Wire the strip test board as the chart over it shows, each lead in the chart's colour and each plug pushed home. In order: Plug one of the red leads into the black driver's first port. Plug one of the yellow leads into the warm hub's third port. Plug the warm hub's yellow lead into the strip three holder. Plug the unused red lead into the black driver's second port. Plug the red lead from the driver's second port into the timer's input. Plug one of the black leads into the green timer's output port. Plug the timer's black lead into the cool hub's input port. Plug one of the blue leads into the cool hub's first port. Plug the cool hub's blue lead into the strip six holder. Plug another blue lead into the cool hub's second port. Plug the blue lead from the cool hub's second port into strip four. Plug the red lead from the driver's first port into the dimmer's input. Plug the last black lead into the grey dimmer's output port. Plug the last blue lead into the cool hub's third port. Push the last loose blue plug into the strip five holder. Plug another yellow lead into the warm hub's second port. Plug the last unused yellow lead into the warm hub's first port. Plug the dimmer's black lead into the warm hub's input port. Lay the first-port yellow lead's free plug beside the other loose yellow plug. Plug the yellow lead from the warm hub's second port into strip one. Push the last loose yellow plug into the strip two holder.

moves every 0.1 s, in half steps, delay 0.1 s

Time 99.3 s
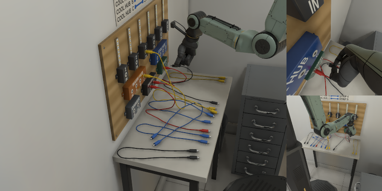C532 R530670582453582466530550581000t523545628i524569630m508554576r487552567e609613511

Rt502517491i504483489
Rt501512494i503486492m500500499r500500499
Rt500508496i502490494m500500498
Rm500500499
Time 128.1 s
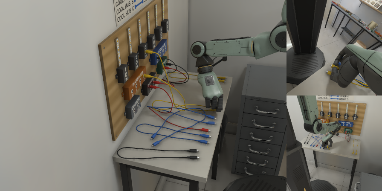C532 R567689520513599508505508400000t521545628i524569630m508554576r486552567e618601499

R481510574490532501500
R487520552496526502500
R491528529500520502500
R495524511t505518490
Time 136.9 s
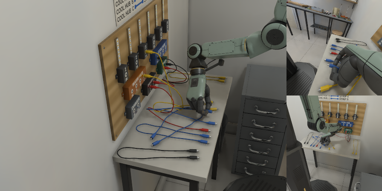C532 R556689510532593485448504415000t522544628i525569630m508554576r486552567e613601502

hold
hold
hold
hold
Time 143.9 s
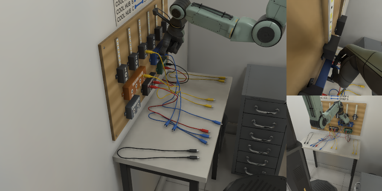C532 R514646567455588485538534586000t519544628i525571631m508554575r486552567e605599505

R540492474500470504500t502495501i498505499m500498509
R549494463500456504500t502497501i499501500m500498509r500499506
R556500454502446504500t502499501m500500507r500499506
R557510448502440504500i500498500m500501505r500499506
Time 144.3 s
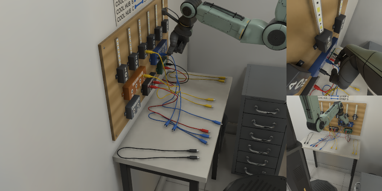C532 R522645561458587475518535592007t521538628i523577630m508552584r486550573e615601500

R555518444502438504500t501500500
R551522445502438504500i500499500
R547524443502440504500r500500501
R543528444502440504500
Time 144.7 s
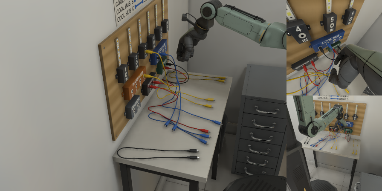C532 R534648548471587460473532591007t522538629i524575630m508553589r486549579e629602490

R539530444503438506500
R535532444505438506500
R533534444505438506500
R531536445503436508500
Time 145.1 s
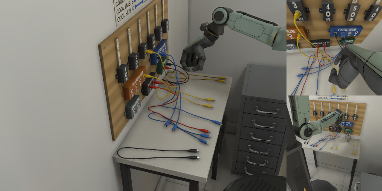C532 R544655535488588454434528569007t522538629i524575630m508553589r486549580e635601483

R527538445501434510500
R523540445501432510500
R521542446503428510500
R521544444501426512500
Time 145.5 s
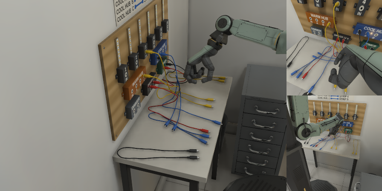C532 R550663523506589454407521529007t522538629i524575630m508553589r486549580e636601482

R521548444499422514500
R521552446497420514500
R517552450495422515500
R516552456495426515500
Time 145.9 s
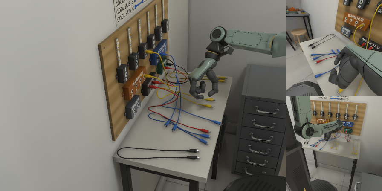C532 R556674511521591464405511472007t522538629i524575630m508553589r486549580e632601487

R513550467495434511500
R510546475495446507500
R507536485496462502500
R505528493498476500500
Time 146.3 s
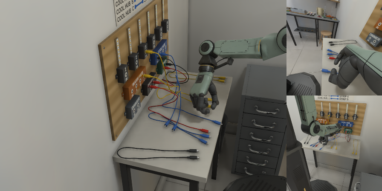C532 R559685503529592473430501429007t522538629i524575630m508553589r486549580e623602495

R502516498498488500500
hold
hold
hold
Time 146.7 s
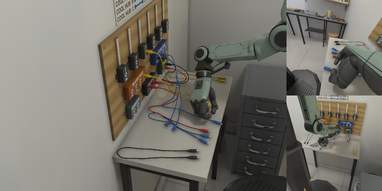C532 R560689502532591475438500421007t522538629i524575630m508553589r486549580e619601498

R508508495502502498500
R515516488504504498500
R521524486504504498500
R519528486504504498500
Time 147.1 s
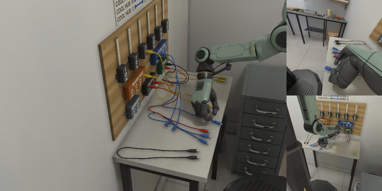C532 R561691501532591476437502422007t522538629i524575630m508553589r486549580e620602497

R513528491502504498500
R506522497i500499500
R500512500
Rt501505498i501495498m500500498r500500498
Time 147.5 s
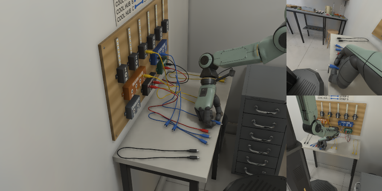C532 R564696499533591476435504424007t522538629i524575630m508553589r486549580e621602496

Rt501510496i502491496m500500496r500500496
Rt501515493i502487494
Rt501514493i502487494m500500496r500500497
Rt501509496i501492496m500500496r500500497
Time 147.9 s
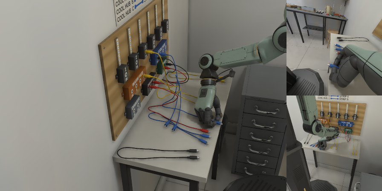C532 R564697499533591476435504424000t523543626i525569628m508553586r486549576e621602496

Rt501505498i501494498m500500496r500500497
Rm500500496r500501497
Rm500500496r500501497
R500498500t500507498i501493498r500501497
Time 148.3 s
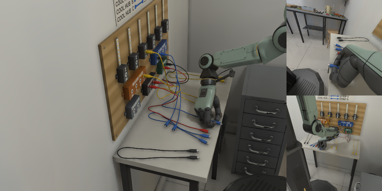C532 R564697499533591476435504424000t523544627i525569629m508553581r486549572e621602496

R500494500m500501497r500501497
R500486500
R500476500t501509496i501492496m500501498r500501498
R500470500
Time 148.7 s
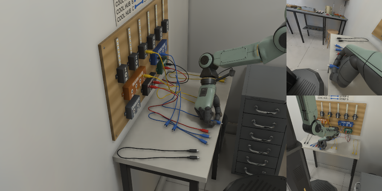C532 R564695499533591476435504424000t522544628i524569630m508554577r486550569e622602495

R500474500
R502480500
Ri502491496r500501500
hold
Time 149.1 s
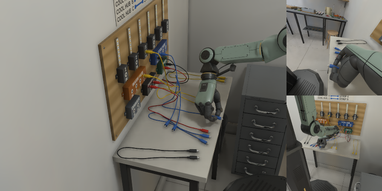C532 R564690499533591476435504424000t522544628i524569630m508554576r486551568e625602494

Rt502509496
hold
R498496502
R498488504502506500500
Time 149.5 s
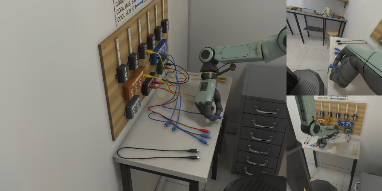C532 R564689499533591476435504424000t522544628i525569630m508554576r486552568e625602494

R497476508504512502500
R494462519508524499500
R491450533512538497500t502510495i501491495
R487442550513552493500
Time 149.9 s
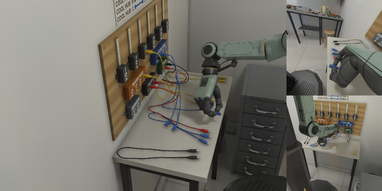C532 R563684502531592476428506431000t522544628i525568630m508554576r486552568e628602491

R484438560513562491500t502512494i502489494
R481436570513570491500t502514493i503487493
R478434581513576491500t503516492i503485491
R476432587513578491500t502518490i502483489
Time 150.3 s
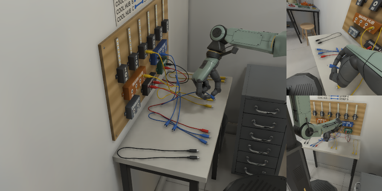C532 R560671514524593472406516471000t523544628i526569630m508554576r486552568e634601484

R477432589513578491500t503519489i502481488
R477436591512578495500
R475438593512576497500
R475438593512576499500
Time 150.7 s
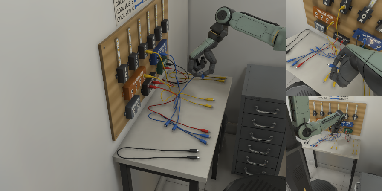C532 R554656534512594469407521531000t523545628i525569631m508554576r486552568e635601483

R473440593510576501500
R471444593510574503500
R469448592511572505500
R467450592511572505500
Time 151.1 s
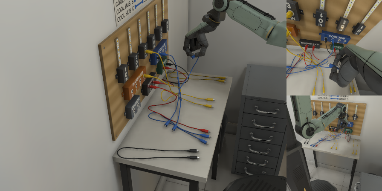C532 R548643554494596474440517578000t523545628i525569631m508554576r486552568e631601488

R465452592511574507500
R465456590511574507500
R466460582511570507500
R467466574513564509500
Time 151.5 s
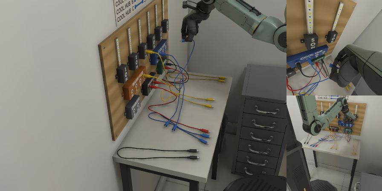C532 R540632575478597488490510599000t523545628i525569631m508554576r486552568e621601497

R470472563513558507500
R475476551511548505500
R481484536510534503500
R488492521508520501500
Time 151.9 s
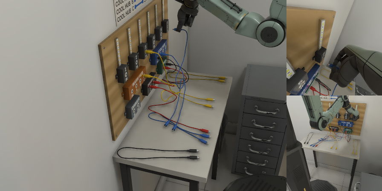C532 R534625590471596507533503594000t523545628i525569631m508554576r486552568e608599506

hold
R498498500500502500500t503516492i503483489r500500499
Rt502511495i502487492m500501499
R500500500t502507497i502491494
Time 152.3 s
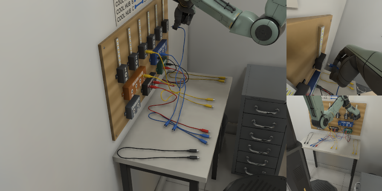C532 R532624593472595513541500591000t523545628i525569631m508554576r486552567e605598508

hold
hold
hold
R494500503
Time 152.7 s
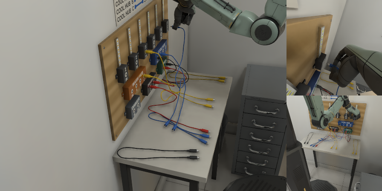C532 R532624593472595513541500591000t524544628i525568630m508555575r486552567e605598508

R490500505500498500500
R490500503m500499501
R492500503500498500500
R490500503
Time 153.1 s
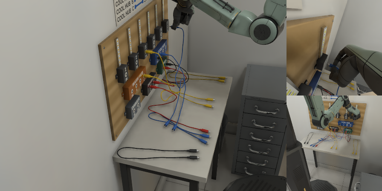C532 R531625594472595512541500591000t524544628i525568630m508555575r486552567e604598509

R490498505
R488498505
R488500503
R488500503
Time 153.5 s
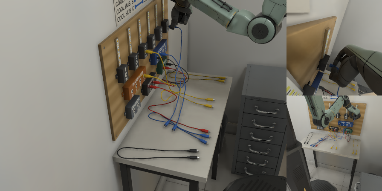C532 R528624595472595512540500592000t524544628i525568630m508554576r486552567e602598510

R486498505t502510495i502489493r500500501
R484498506t502512495i502487492
R482498506t503514493i502485490
R482498504t504516492i502483489
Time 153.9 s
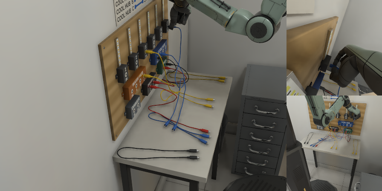C532 R527625595472595512540500591000t522544628i526569630m508554576r486552567e601597511

R482498506t505518491i503482488
R482498506t506518490i503481486
R482500506i504481487
hold
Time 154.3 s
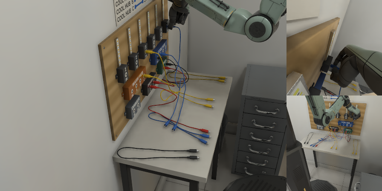C532 R526624596471595512540500592000t521545628i524569630m508554576r486552568e600597511

hold
hold
R492498503t505514493i503485490
R494498501t502505498i501495497
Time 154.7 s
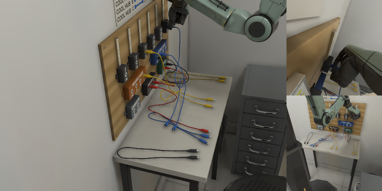C532 R525625596471595512540500592000t520545628i524569630m508554576r486552568e600597511

Rt499500500i499500500
R492498501t499499500i498501500
R496500500t500498500i499501500
R502500498t500498500
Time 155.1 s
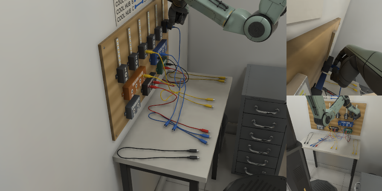C532 R525624596471595512540500592000t520544628i525570631m508554576r486552568e600597511

R513498489498498500500t500496500i499503499
R525496473498496502500t501495500i499505499m500499504r500498503
R538500454494494503500i499505499m500499507r500497507
R544506435492488501500t501498501m500500507r500497508
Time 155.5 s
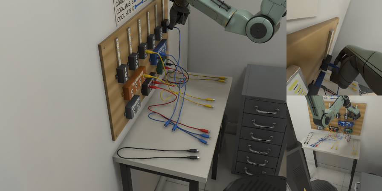C532 R527624593471595511539501592005t520540628i524575631m508554577r486551568e603598509

R548518419488482499500t501499501m500500507r500499507
R549532409486476497500i500498500m500500506r500500505
R543542403485468495500i500498500m500499505r500500503
R536550396483462494500m500500502
